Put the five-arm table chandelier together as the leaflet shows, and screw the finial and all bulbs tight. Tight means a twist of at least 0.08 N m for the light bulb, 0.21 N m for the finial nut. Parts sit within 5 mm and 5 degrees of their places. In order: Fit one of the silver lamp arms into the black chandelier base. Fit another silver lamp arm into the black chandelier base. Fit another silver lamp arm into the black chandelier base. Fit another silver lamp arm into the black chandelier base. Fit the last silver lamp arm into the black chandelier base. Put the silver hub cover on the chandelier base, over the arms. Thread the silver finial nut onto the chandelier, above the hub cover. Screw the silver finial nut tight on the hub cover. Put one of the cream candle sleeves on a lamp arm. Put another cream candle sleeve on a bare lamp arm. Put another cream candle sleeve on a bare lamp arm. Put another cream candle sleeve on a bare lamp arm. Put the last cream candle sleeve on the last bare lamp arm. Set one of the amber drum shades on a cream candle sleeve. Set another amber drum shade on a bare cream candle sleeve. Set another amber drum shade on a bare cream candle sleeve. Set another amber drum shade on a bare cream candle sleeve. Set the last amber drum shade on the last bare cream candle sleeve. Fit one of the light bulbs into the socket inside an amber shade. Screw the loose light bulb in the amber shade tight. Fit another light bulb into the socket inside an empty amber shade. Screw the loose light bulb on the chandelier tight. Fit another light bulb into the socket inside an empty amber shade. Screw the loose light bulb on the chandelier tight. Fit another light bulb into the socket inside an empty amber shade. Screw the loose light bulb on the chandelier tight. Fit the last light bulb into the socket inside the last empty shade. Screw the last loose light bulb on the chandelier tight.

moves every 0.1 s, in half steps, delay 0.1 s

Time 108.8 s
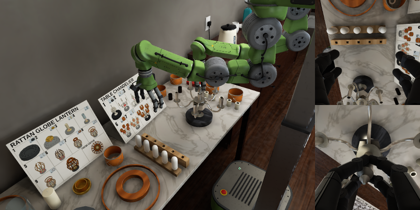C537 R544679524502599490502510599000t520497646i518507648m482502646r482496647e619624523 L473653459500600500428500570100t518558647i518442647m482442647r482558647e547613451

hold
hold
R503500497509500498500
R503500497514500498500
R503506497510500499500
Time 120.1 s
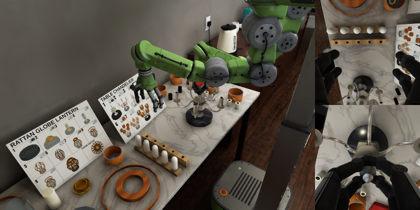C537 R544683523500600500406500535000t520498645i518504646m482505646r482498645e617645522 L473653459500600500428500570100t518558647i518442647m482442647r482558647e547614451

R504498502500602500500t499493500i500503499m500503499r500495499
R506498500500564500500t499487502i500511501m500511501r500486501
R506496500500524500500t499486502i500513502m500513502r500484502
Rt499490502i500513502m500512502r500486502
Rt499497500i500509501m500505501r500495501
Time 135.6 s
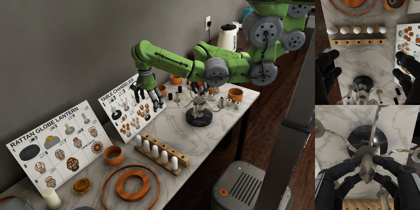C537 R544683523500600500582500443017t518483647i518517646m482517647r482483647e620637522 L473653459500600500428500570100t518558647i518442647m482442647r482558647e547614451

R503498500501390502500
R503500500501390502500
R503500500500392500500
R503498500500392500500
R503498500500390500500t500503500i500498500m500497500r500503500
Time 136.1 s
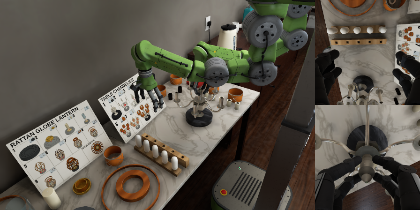C537 R544683523500600500591500541017t518483647i518517646m482517647r482483647e621633522 L473653459500600500428500570100t518558647i518442647m482442647r482558647e547614451

R503498500501390502500t500505500i500496500m500495500r500505500
R503500500501398502500t500505500i500495500r500505500
R504500499500436500500t500505500i500495500m500495500r500505500
R503498500500476500500t500505500i500495500m500495500r500505500
Rt500505500i500495500m500495500r500505500
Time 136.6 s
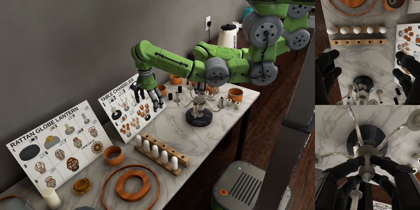C537 R544683523500600500535500594006t519489647i518512647m482511647r482489647e621630521 L473653459500600500428500570100t518558647i518442647m482442647r482558647e547614451

Rt500505500i500495500m500495500r500506500
R504498502500508500500t500505500i500495500m500495500
R506498500500546500500t500505498i500495498m500495498r500506498
R506500500498586501500t500510495i500488494m500488494r500513493
R504500502498606501500t499514493i500483491m500482491r500519490
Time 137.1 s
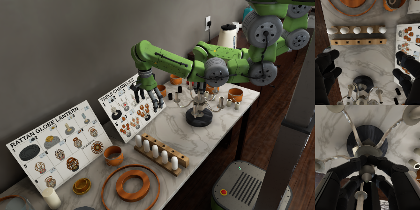C537 R544683523500600500554500584000t519493647i518507647m482506647r482494647e621630521 L473653459500600500428500570100t518558647i518442647m482442647r482558647e547614451

R504498502500612500500i500483491m500482491
R503498500500612500500t499513494m500484492
R503498500500610500500i500484492
R504498502500610500500
R503498503500610500500
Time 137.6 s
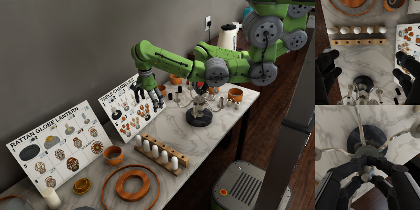C537 R544683523500600500600500498000t519494647i518505646m482503645r482497646e621635521 L473653459500600500428500570100t518558647i518442647m482442647r482558647e547614451

R503498503500610500500
R504498505500610500500
R505498503498610501500
R505498503500610500500
R505498503500610500500
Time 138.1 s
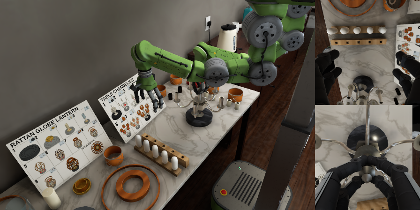C537 R544683523499600500551500414000t519494647i518505646m482503646r482497646e620639521 L473653459500600500428500570100t518558647i518442647m482442647r482558647e547614451

R505498503500610500500
R507498502498612501500
R507498502498610501500
R507498502499610498500
R507498502499610498500
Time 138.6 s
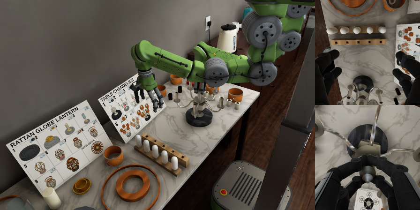C537 R544683523499600500453500412000t519495647i518506646m482505646r482498645e619642522 L473653459500600500428500570100t518558647i518442647m482442647r482558647e547614451

R506498500500610500500
R506498500500610500500
R506498500500610500500
R506498500500610500500
R504498502500610500500
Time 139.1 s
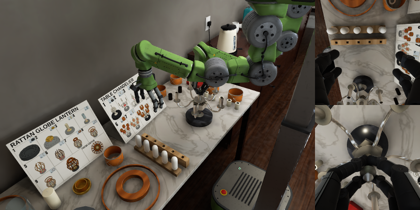C537 R544683523500600500400500494000t519495647i518506646m482506647r482498645e618645522 L473653459500600500428500570100t518558647i518442647m482442647r482558647e547614451

R504498502498610501500
R504498502498610501500t499506496i500490495m500489494r500507496
R504498502500602500500t499495499i500503499m500502498r500494500
R504498502500564500500t499489500i500511501m500510500r500485502
R504498502500526500500t500490500i500514501m500510500r500483502
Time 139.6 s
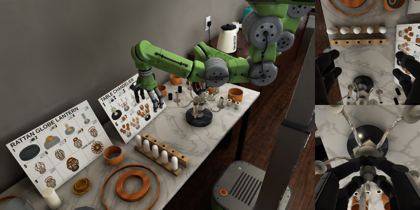C537 R544683523500600500438500578000t519491646i518505645m482509646r482496645e617647522 L473653459500600500428500570100t518558647i518442647m482442647r482558647e547614451

Ri500516502m500509501r500484502
Rt500497500i500509501r500493500
R503498500500496500500i500502500m500501500r500499500
R503498500497488500500i500498500
R503498500496478501500
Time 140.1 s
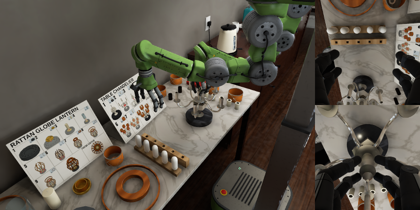C537 R544683523500600500441500580022t518482647i518520647m482518647r482481647e617647522 L473652460500600500428500570100t518558647i518442647m482442647r482558647e547614451

R501498502493464501500r500501500
R501498502490452501500
R503498503487440501500
R504498505484432503500
R503498503484430506500
